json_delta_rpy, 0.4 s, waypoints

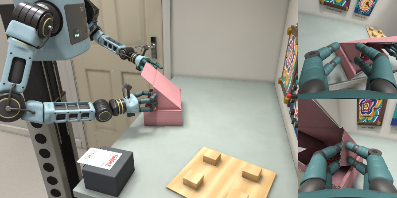R 424 -74 125, 85 52 -1, 52 -85 -6, 0, tips 18 -9 129, 19 4 126, -19 6 127, -19 -8 130. L 407 204 161, 79 -54 -30, -47 -84 27, 31, tips 18 24 131, 19 -24 131, -19 -23 131, -19 23 131. Base. Camera 526 -957 517, -13 91 -40, 99 12 -5

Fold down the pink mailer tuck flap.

{"right": {"position": {"x": 0.1, "y": 0.4, "z": -0.6}, "rotation": {"roll": 0.4, "pitch": 0.3, "yaw": 0.4}, "thumb": {"thumb_x": 0.2, "thumb_y": 18.3, "thumb_z": -10.7}, "index": {"index_x": 0.0, "index_y": -20.0, "index_z": -12.0}, "middle": {"middle_x": 0.0, "middle_y": -24.5, "middle_z": -14.6}, "ring": {"ring_x": 0.0, "ring_y": 28.3, "ring_z": -19.0}}, "left": {"position": {"x": 30.1, "y": 10.2, "z": 66.0}, "rotation": {"roll": -4.1, "pitch": 34.9, "yaw": 6.9}, "grip": 0.34, "thumb": {"thumb_x": 0.0, "thumb_y": 2.2, "thumb_z": 0.0}, "index": {"index_x": 0.0, "index_y": -3.1, "index_z": 0.0}, "middle": {"middle_x": 0.0, "middle_y": -3.4, "middle_z": 0.0}, "ring": {"ring_x": 0.0, "ring_y": 3.4, "ring_z": 0.0}}, "base": {"forward": 0.0, "left": -0.1, "turn_left": 0.0}}
